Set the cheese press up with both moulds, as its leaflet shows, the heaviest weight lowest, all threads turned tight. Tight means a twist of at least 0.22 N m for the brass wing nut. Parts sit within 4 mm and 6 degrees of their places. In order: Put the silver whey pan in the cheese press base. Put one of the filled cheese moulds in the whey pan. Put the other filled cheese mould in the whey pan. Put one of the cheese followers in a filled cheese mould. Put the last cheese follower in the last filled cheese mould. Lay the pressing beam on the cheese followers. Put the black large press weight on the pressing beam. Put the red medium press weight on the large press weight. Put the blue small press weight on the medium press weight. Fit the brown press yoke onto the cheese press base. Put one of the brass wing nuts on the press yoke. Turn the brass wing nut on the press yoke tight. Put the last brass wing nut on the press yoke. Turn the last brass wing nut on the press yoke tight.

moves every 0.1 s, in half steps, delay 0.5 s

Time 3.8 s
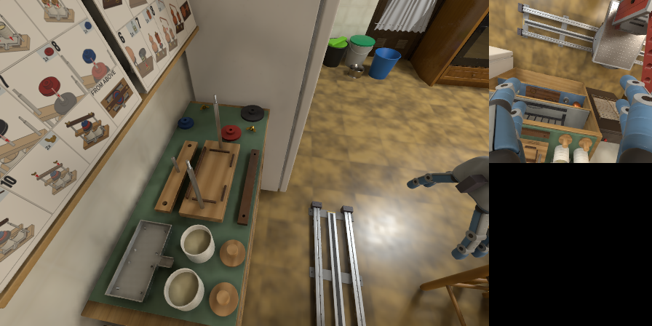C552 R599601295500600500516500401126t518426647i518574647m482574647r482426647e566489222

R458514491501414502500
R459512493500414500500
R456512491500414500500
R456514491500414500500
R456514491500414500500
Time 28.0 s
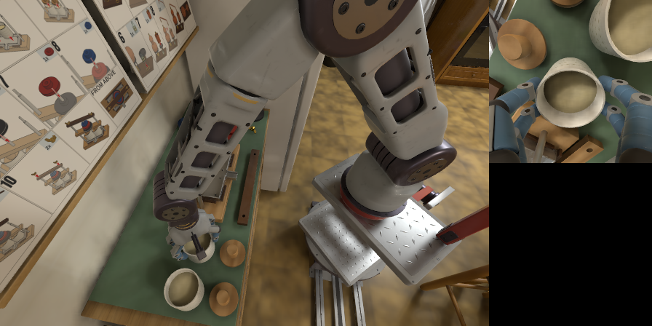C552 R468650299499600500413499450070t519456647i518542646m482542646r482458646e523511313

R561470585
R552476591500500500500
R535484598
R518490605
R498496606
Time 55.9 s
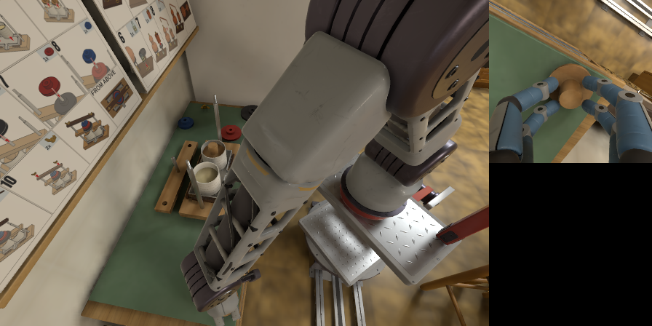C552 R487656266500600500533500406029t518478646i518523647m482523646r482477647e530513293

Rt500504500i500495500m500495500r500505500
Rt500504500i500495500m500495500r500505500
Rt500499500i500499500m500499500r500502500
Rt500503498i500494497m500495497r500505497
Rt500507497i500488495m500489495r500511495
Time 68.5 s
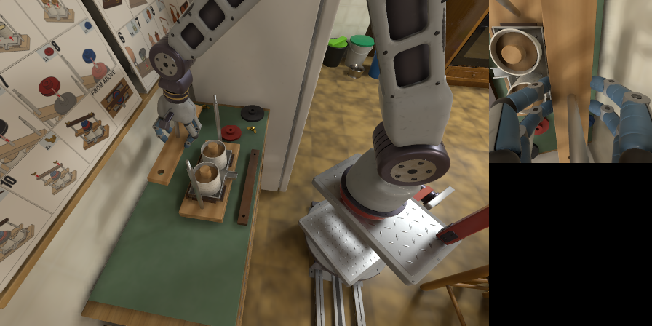C552 R454612364480598504404480517045t519471646i518531646m482531646r482470646e542498343

R543498492
R524506496499500496500
hold
hold
hold
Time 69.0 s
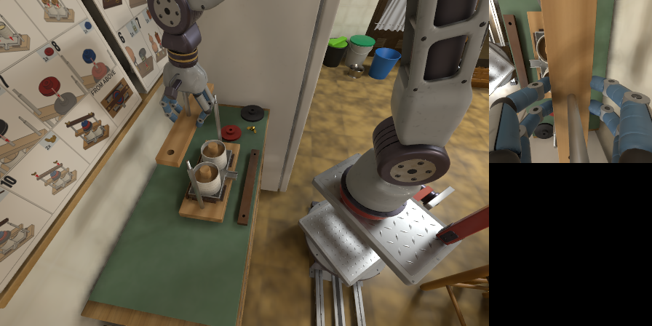C552 R467591361489599502402489517045t519471646i518531646m482531646r482470646e558491339

hold
hold
hold
R500500500
hold
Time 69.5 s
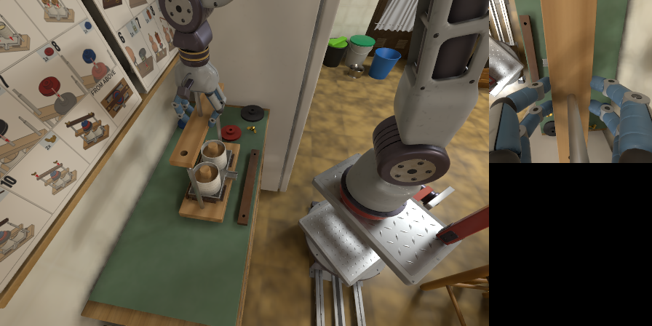C552 R473592360493600501402493517045t519471646i518531646m482531646r482470646e561490338

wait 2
R501504502499500498500
R502510501
R501518502
R500522500
R500528500
R502528499
R501524502
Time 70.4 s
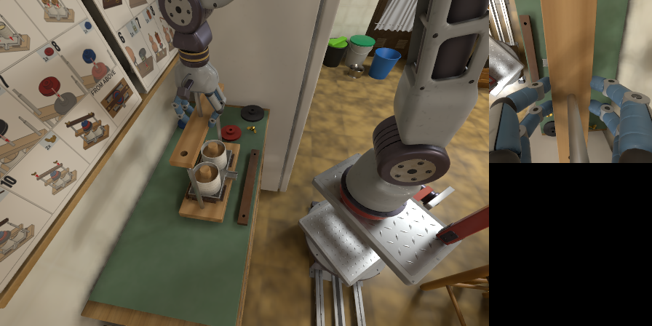C552 R473592360493600501402493517045t519471646i518531646m482531646r482470646e560490338

R501516502
R498508501
R498504499
R499502496
R501502496
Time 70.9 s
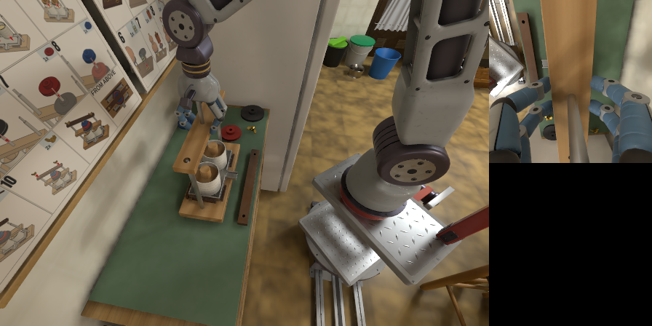C552 R473599360494600501402494517045t519471646i518531646m482531646r482470646e558491339

R504502499
hold
R501500504
R499502502
R498502501
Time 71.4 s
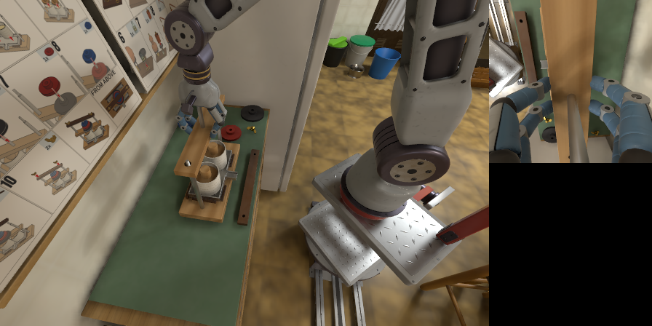C552 R473602360494600501402494517045t519471646i518531646m482531646r482470646e556491339

R498502499
R500504500
R500504500
hold
hold
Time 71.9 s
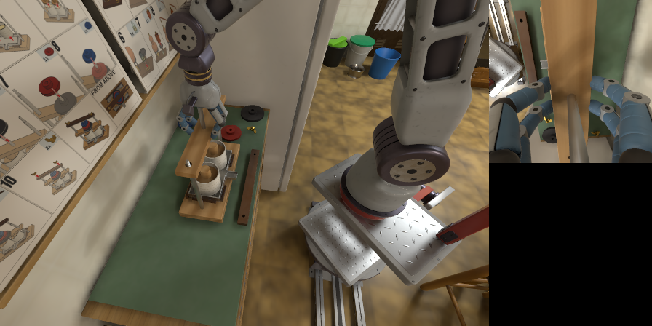C552 R474603361494600501402494517045t519471646i518531646m482531646r482470646e556491339

R502498499
hold
hold
hold
R500512500
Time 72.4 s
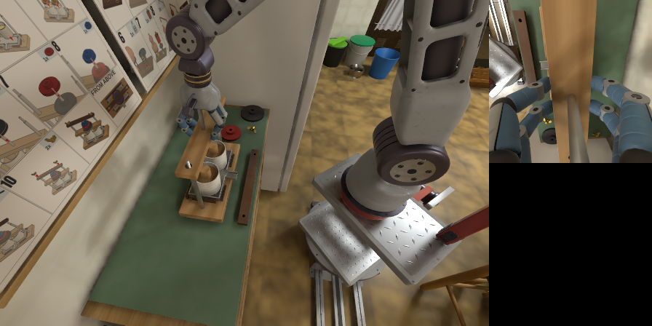C552 R473604361494600501402494517045t519471646i518531646m482531646r482470646e555492340

R500530500500498500500
R500548500
R500556500
R500564500
R500562500
R500556500
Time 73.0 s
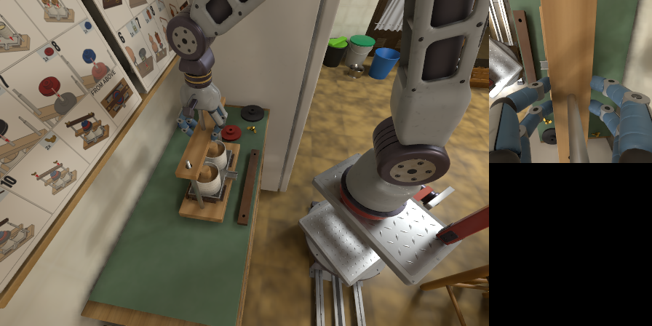C552 R473605360494600501402494517045t519471646i518531646m482531646r482470646e555492340

R502546499
R500532500
R499522498
hold
R500502500
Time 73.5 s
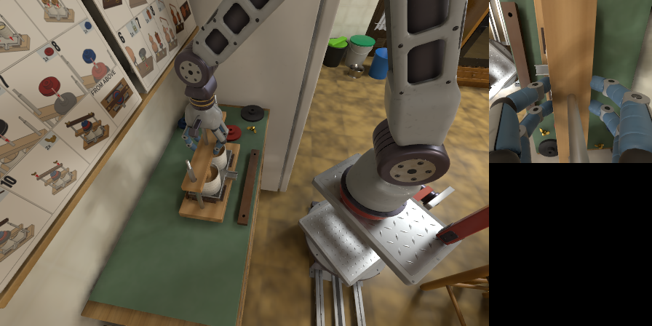C552 R473621361494600501402494517045t519471646i518531646m482531646r482470646e546496342

hold
hold
R500502500t500528489i500459483m500460483r500540482
Rt500510498i500485497m500485497r500515497
Rt500499500i500500501m500500501r500500501
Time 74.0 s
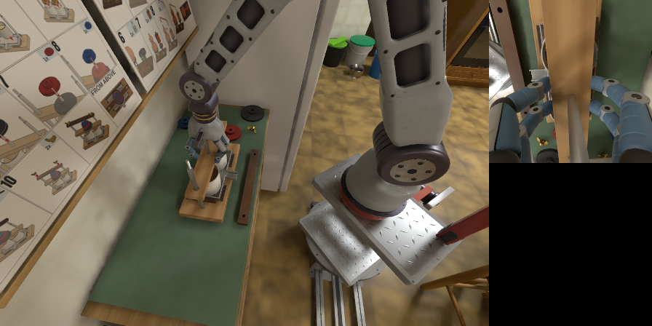C552 R473629360494600501402494517045t519471646i518531646m482531646r482470646e541499343

hold
Ri500500499m500500499r500500499
R502502499t500500499i500500499m500500499r500500499
Rt500498499i500502499m500502499r500498499
Rt500493500i500506500m500506500r500493500
Rt500493501i500507500m500507500r500493500
Ri500504500m500504500
Ri500501500m500501500r500498500
Ri500499500m500499500
hold
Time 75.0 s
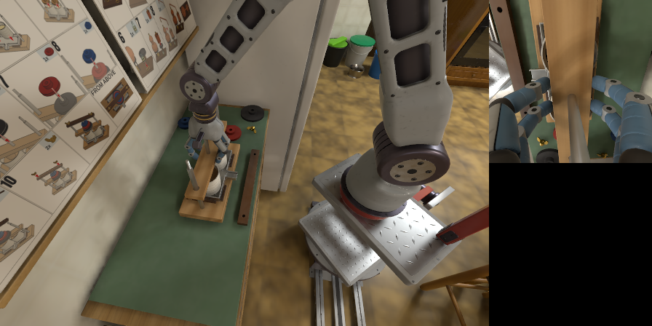C552 R473629360494600501402494517051t519468646i518535646m482535646r482468646e541499343

hold
R502484508500504500500t500504500i500497500m500497500r500503500
R507470517500506500500t500505500i500495500m500495500r500505500
R518464535501510502500t500505500i500495500
R534466549502516501500t500505500i500495500m500495500r500505500
R560474552503522503500t500505500i500495500m500495500r500505500
R578486551503524503500i500495500m500495500
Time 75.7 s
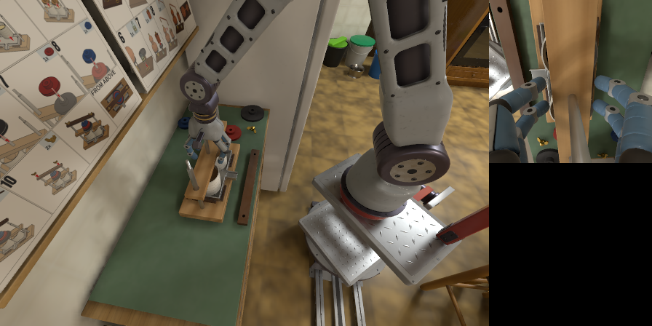C552 R474629360494600501402494517063t519461647i518540646m482540646r482461646e541499343

R588500555501524502500t500504499i500494499m500495499r500505499
R583512560500524500500t500510498i500486497m500486497r500514497
R569522570500524500500t500501500i500499500m500499500r500501500
R553528581499522498500t500497501i500503501r500497501
R541534590499520498500m500506502
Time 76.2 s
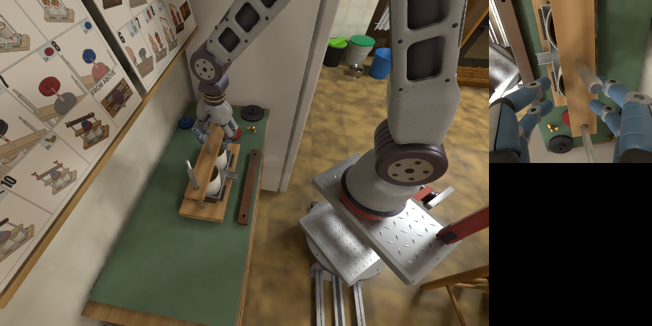C552 R481621370492600503405492529049t519468647i518533646m482533646r482467646e551494345

R532536593499520498500
R526538594499520496500
R520540594497520497500
R516540595498518499500
R514542596499518498500
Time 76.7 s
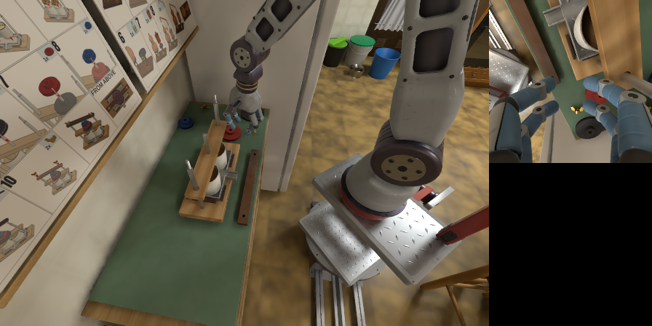C552 R501625388492600504413491549038t519473646i518527646m482527646r482473646e559492351

R511544594499518496500
R509546593499516496500
R508546589499516498500
R508544581499516498500
R505536565499512498500
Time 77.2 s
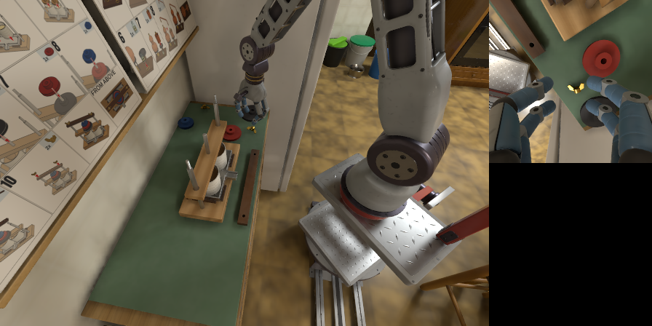C552 R508635414495600503424494564043t519470647i518529646m482530647r482471646e554500369

R504528545499508498500
R502516522
R500506506502502499500
hold
hold
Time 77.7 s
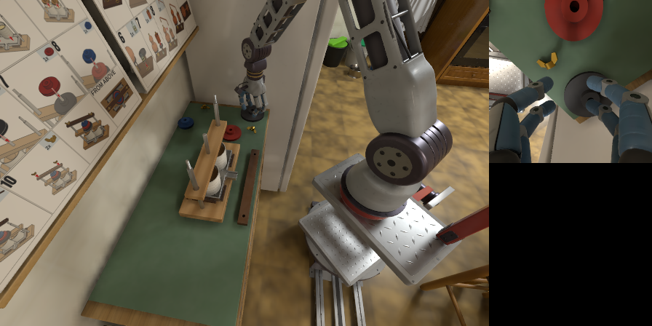C552 R510647438498600501435498576043t519470647i518529646m482530647r482470646e549513388

R501504510500502500500
R500512523500504500500
R502524529499506498500
R502530529499508498500
R501530520499508498500
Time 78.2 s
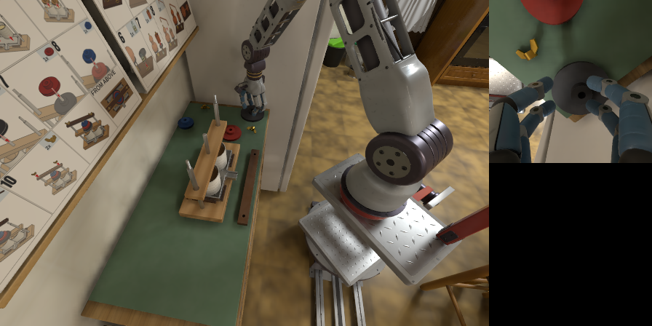C552 R511651445499600501438498578043t519470647i518529646m482530647r482470646e548518393

R501526510
R501516502500502500500
hold
R500500500
hold
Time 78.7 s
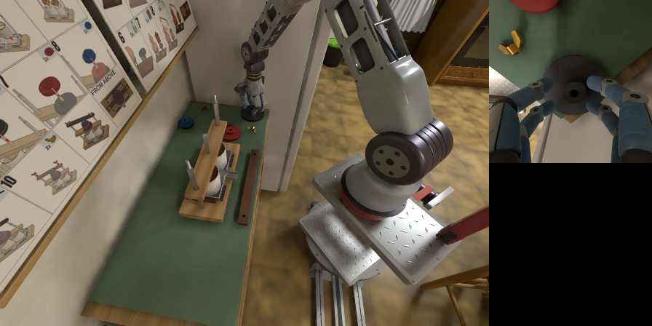C552 R511656450500600501441499581043t519470647i518529646m482530647r482470646e547523397

Rt500502500i500499500m500498500r500501500
Rt500505500i500495500m500495500r500505500
Rt500505500
Rt500505500i500495500m500495500r500504500
Rt500505500i500496500m500495500r500504500
Rt500505500i500496500m500495500r500504500
Rt500505500i500496500m500495500r500504500
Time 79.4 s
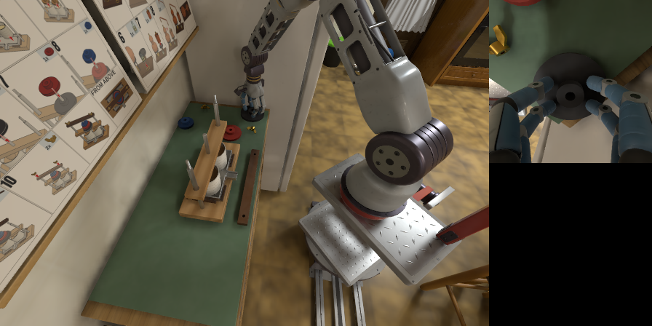C552 R511659451500600501443500582042t519471647i518529646m482529647r482471646e546525400

Rt500505500i500496500m500495500r500504500
Rt500505500i500496500m500495500r500504500
Rt500505500i500496500m500495500r500504500
Rt500500499i500496500m500498500r500504500
Rt500499499i500496500m500500499r500504500
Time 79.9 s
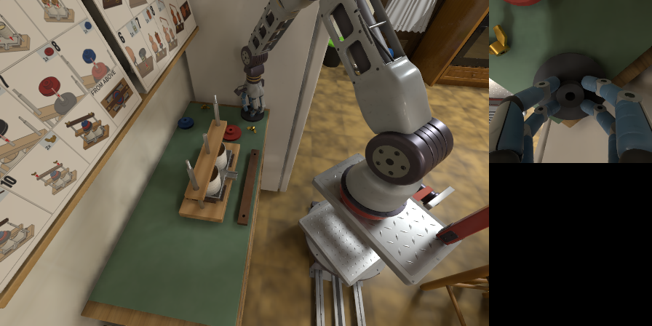C552 R511659451500600501443500582026t519480647i518522646m482521647r482478646e546525399

Rt500505498i500496499m500494498r500504499
Rt500514495i500486494m500483493r500515494
Rt500518494i500480491m500477491r500520491
Rt500515494
hold
Rt499516493i500479490m500477489r500521490
Rt499518492i500476489m500475488r500524489
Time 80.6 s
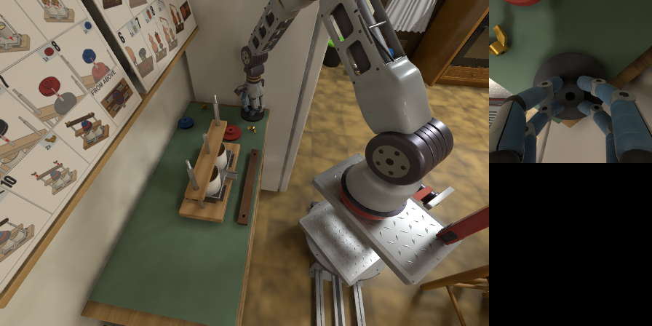C552 R511659451500600501443500582017t519484646i518517647m482516646r482483647e546525399

Rt499520491i500474487m500472486r500526487
hold
R499496498t499519491
R498482486
R496464470
R493444452
R491428438
R492422425498500501500
R491424422
R490428418
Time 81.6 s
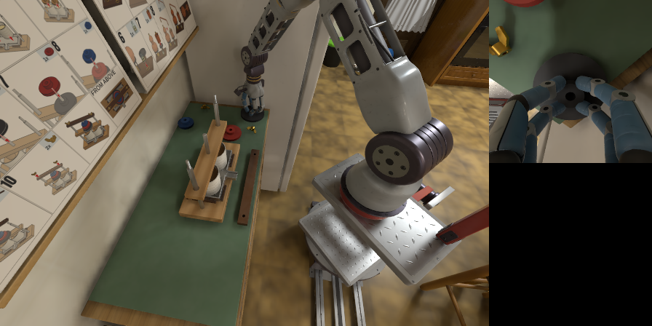C552 R511659450500600500443500582012t520487646i518515646m482514646r482485646e546524399

R488430418
R488432418
R485432417
R483432417
R482432418
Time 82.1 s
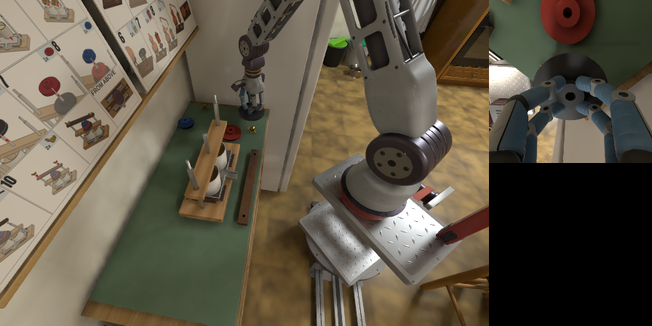C552 R509642433500600500443499582012t520487646i518515646m482514646r482485646e550509383

R479434417498498501500
R477436417
R473438418
R467438418
R459442420i501474487m501473486r501526487
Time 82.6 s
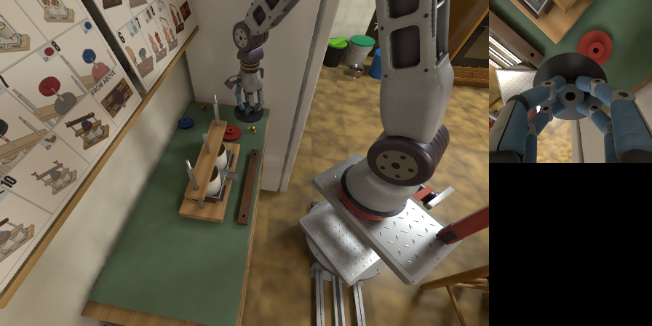C552 R505624410500600500443500582012t520487646i518515646m482514646r482485646e556497363

R452446422
R440454425
R430462428i501474486m501473486r501526486
R426478435t498519491i501474486m501473486r501526486
R426492444500502500500i501474486m501473486r501526486
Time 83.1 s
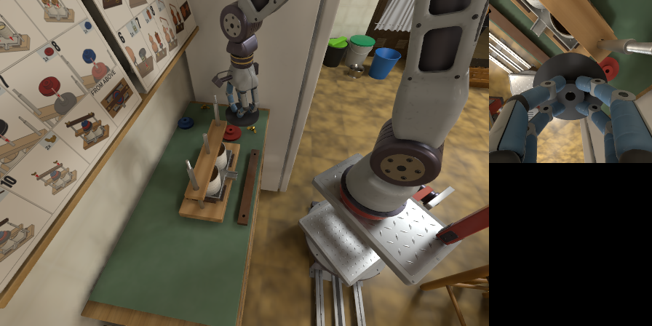C552 R499608388500600500442500582012t520487646i518515646m482514646r482485646e564490347

R439502459i501474486m501473486r501526486
R455504473500500500500i501474487m501473486r501526487
R476500488i501474487m501473486r501526487
R493498496i501474486m501473486r501526486
Ri501474486m501473486r501526486
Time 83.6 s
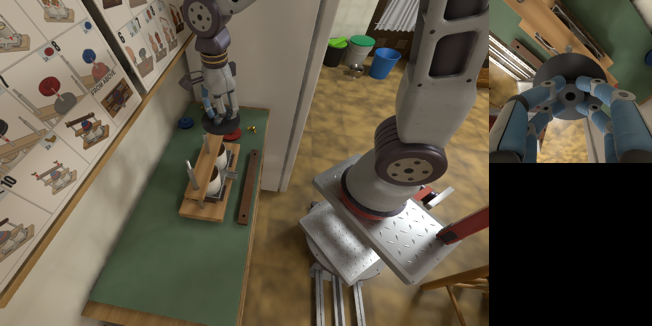C552 R483598367500600500442500582012t520487646i518515646m482514646r482485645e561490340

Ri501474486m501473486r501526486
R500496500i501474486m501473486r501526486
R502498499i501474486m502473486r502526486
R504502499i502474486m502473486r502526486
R504504499i502474486m502473486r502526486
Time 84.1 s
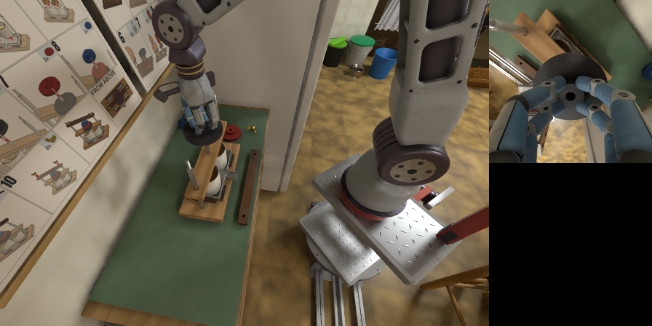C552 R473599361500600500443500582012t519487646i518515646m482514646r482485645e554492340

R502506499i502474486m502473486r502526486
R500508500i502474486m502473486r502526486
R500510500i502474486m502473486r502526486
R500516500i502474486m502473486r502526486
R500524500i502474486m502473486r502526486
R500538500t498518491i502474486m502473486r502526486
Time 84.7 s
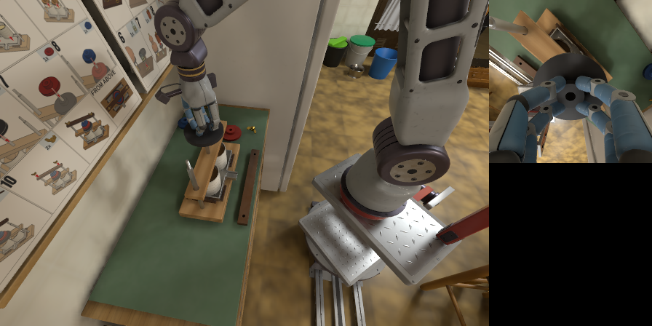C552 R473601360500600500443500582012t519487646i518515646m482514646r482485645e554492340

R500548500i502474486m502473486r502526486
R500554500i502474486m502473486r502526486
R500552500i502474486m502473486r502526486
R502542499i502474486m502473486r502526486
R502528499i502474486m502473486r502526486
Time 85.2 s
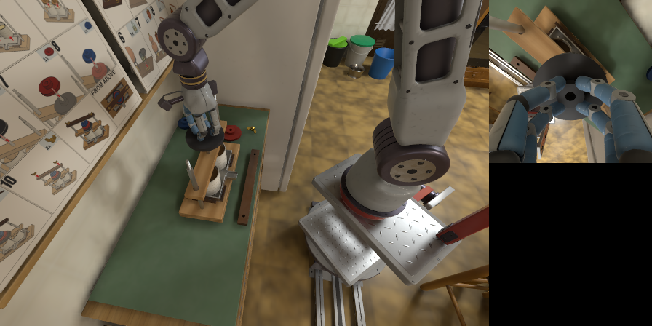C552 R473606360500600500443500582012t519487646i518515646m482514646r482485645e551493340

R500512500i502474486m502473486r502526486
Ri502474486m502473486r502526486
Ri502474486m502473486r502526486
Ri502474486m502473486r502526486
R500502500t499514494i502480491m502479491r502520491
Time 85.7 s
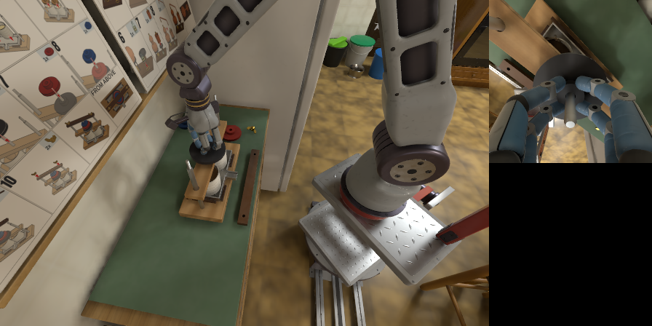C552 R473621360500600500443500582012t519487646i518515645m482514646r482485645e544497342

R500500500t500505498i501493497m501492497r501507497
Rt500499500i500501500m500500501r500500501
R500498500m500501500r500499500
hold
R500498500t500500499i500500499m500500499r500500499
R500496500t500498499i500502499m500502499r500498499
R500494500t499492500i500507500m500507500r500493500
R500494500t499488500i500512501m500511500r500489500
R500496500t499491500i500509501
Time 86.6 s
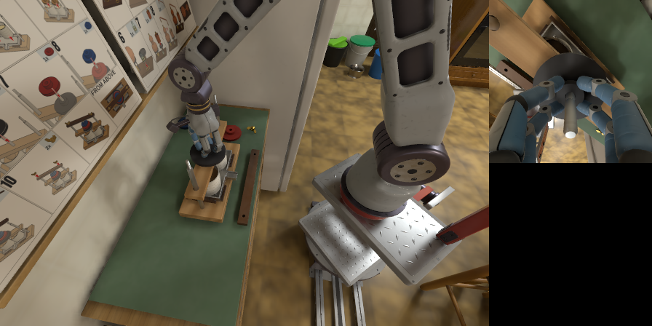C552 R473622360500600500443500582016t519484646i518517646m482516647r482483646e543498343

Rt500496500i500504501m500505500r500496501
Rm500501500r500500501
hold
R502498501t500497500i500503500m500503500r500498500
R517490510499502502500
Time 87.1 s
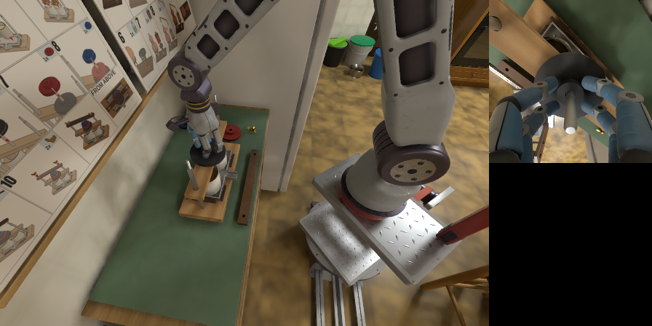C552 R473621360500600500443500582034t519475646i518525646m482524646r482475646e543497343

R532482520499506502500
R553482535499510504500
R569490547499512504500
R578500557499514504500
R577512562499514504500
R572522567499514504500
R564530574499516504500
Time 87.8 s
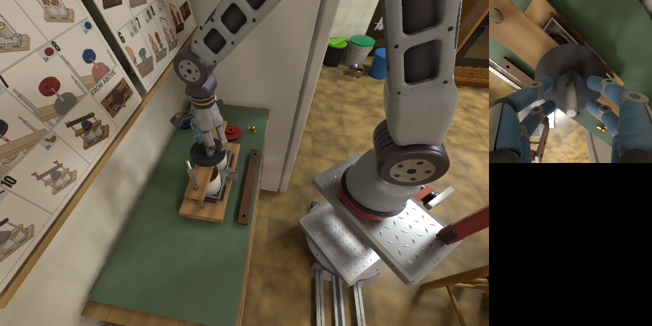C552 R477619363499600500445500583044t519470646i518530647m482530646r482471647e547496343

R553538579499516502500
R543542581498516501500
R525550582500518500500
R508556583500520500500
R488562578501518498500
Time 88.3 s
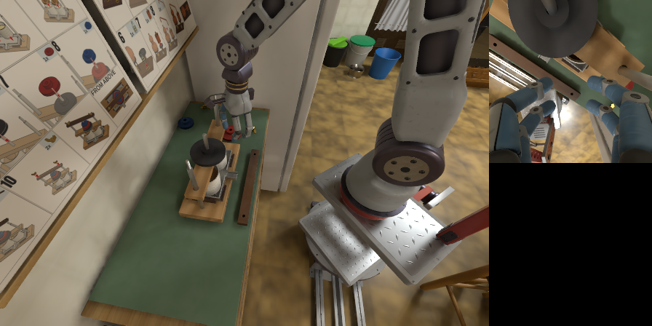C552 R496620378494600499456498590044t519470646i518530647m482530646r482470647e559491347

R470564571501518496500
R456564560500516494500
R454560550502514493500
R460548536503512495500
R469534523501508498500
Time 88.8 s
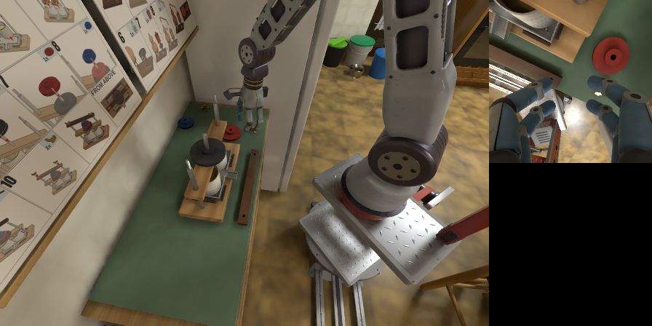C552 R505633400492600498471500596044t519470646i518530647m482530646r482470647e555497363

R482518511502504499500
hold
hold
R488514508500502500500t500501500i500498500m500498500r500502500
R475530513501506498500t500504500i500495500m500495500r500505500
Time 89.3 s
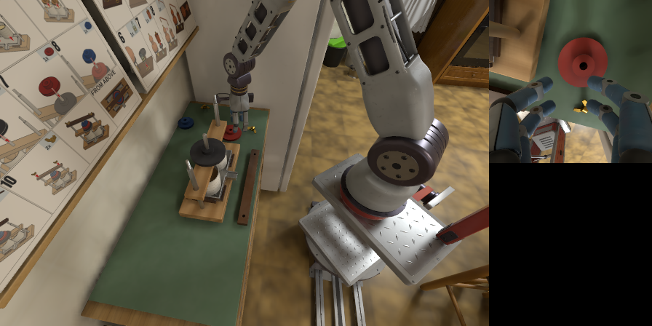C552 R495649416497600499485500599044t519470646i518530647m482530646r482470647e540511377

R472540510501508496500
R478536504501506498500t500504500i500495500m500495500r500505500
R488524503t500504500i500495500m500495500r500505500
R496508501t500504500i500495500m500495500r500505500
Rt500504500i500495500m500495500r500500501
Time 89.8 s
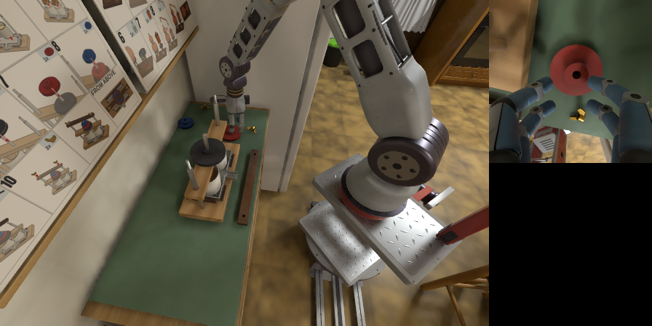C552 R492652418497600500487500599044t519470646i518530647m482530646r482470647e537515379

Rt500504500i500495500m500495500r500498500
Rt500504500i500495500m500495500r500498500
Rt500504500i500495500m500495500
Rt500504500i500495500m500499500
Rt500501500i500496499m500496499r500504500
